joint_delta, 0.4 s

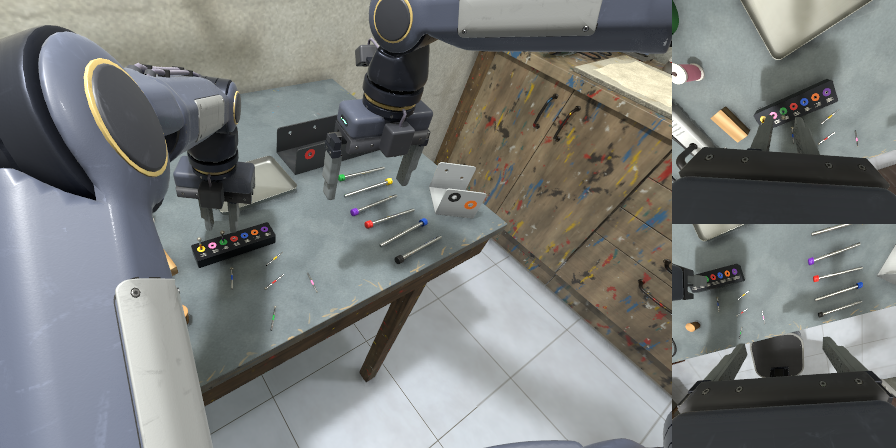R joints -19 35 1 83 -21 71 28, 505 -99 222, 0 0 -100, 0 -100 0, 110. L joints -10 63 2 58 -24 65 0, 621 96 74, 0 0 -100, -39 -92 0, 30. Torso joints 475. Camera 165 147 554, 60 -36 -72, -39 -91 14

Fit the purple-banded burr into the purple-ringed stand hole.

L509518499503500476499485
